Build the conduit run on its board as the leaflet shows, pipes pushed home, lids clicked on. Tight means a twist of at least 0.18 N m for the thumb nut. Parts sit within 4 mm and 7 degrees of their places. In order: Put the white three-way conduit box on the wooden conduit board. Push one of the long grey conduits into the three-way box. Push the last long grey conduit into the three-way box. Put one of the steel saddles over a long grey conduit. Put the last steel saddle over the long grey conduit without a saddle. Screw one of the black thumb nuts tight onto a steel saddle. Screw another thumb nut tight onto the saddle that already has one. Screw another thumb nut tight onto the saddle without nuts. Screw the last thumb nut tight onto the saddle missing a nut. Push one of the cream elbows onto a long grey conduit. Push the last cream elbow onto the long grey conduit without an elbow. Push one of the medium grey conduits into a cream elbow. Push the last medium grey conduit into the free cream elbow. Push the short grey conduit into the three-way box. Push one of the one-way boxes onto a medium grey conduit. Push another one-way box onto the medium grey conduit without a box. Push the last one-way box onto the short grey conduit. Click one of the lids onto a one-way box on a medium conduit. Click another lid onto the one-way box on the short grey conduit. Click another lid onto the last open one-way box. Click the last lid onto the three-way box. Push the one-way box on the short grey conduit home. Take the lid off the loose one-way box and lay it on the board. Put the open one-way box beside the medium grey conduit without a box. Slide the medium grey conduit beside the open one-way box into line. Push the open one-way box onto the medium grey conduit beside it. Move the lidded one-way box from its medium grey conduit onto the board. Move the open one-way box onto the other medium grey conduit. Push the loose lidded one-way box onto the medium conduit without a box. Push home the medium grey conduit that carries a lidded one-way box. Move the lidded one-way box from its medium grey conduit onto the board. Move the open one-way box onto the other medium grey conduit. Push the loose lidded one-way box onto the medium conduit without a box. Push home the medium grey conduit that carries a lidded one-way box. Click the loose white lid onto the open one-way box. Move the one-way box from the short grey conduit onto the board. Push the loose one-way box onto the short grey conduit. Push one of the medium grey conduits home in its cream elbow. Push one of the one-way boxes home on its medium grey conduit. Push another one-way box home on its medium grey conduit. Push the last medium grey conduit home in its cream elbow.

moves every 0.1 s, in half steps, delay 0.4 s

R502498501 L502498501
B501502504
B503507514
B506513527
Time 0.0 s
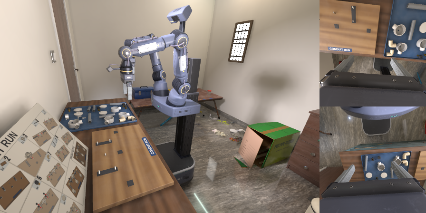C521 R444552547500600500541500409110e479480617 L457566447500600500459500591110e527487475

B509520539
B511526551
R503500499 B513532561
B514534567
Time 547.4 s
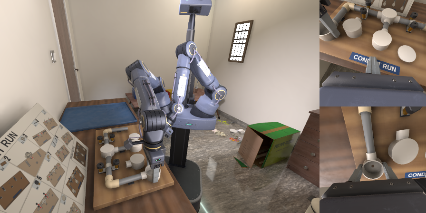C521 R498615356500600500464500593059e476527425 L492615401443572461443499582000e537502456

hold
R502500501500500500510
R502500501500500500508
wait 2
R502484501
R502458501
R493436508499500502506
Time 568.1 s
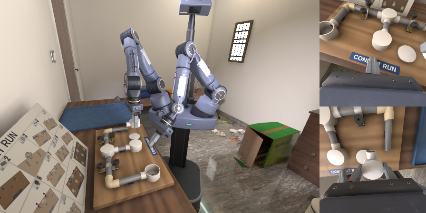C521 R470599423500600500463500593059e455490478 L492615401443572461443499582000e537502456

R537504395
R536510396
R533520402
R529530409
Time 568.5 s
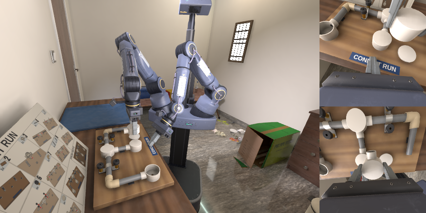C521 R474597400500600500463500593059e454498460 L492615401443572461443499582000e537502456

R521544436
R511556463
R506556485
R502548496
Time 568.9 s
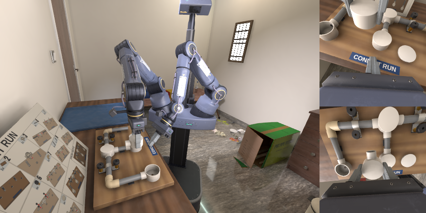C521 R481601375500600501463500593059e460510443 L492615401443572461443499582000e537502456

R500530500
R502512501
R502506501
hold
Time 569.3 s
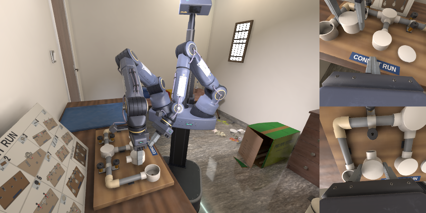C521 R482612370500600500463500593059e461517436 L492615401443572461443499582000e537502456

R502500501
hold
hold
R502500501500500500510
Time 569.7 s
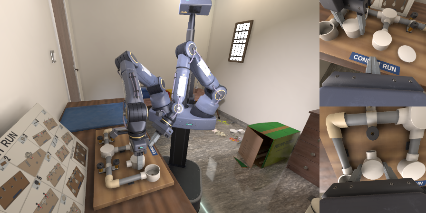C521 R482615370500600500463500593059e461518435 L492615401443572461443499582000e537502456

R503500499500500500508
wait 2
R502500501
hold
R502484501
R503458499
R511436492500500500506
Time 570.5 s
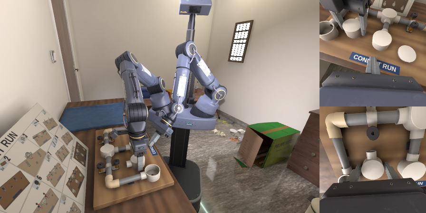C521 R482615370500600500463500593067e461518435 L492615401443572461443499582000e537502456

R525424479
R542430464
R562444449
R565468447
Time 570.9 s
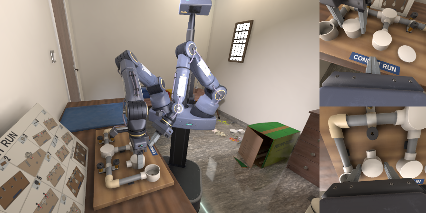C521 R482609370500600500463500593067e462515437 L492615401443572461443499582000e537502456

R556490455
R537514470
R518540484499500502500
R506546494
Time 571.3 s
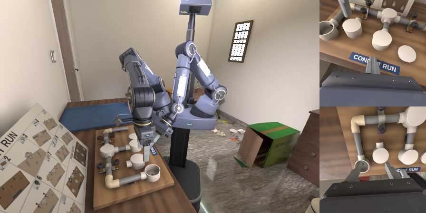C521 R492596361501600500463500593073e471516432 L492615401443572461443499582000e537502456

R503532499
R502518501500500500500
R502508501
R500504500
